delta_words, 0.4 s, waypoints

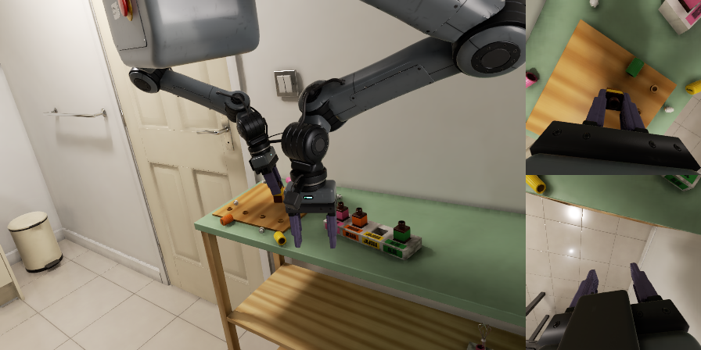R 48 415 678, 0 100 0, 97 0 -26, 60. L -23 466 1086, 25 97 -7, -28 0 -96, 27. Base. Camera 538, -5 36 93, 99 14 0

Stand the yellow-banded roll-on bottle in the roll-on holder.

R right 0 L right 16 up 53 near 15 cw 2 close 27 B500500500
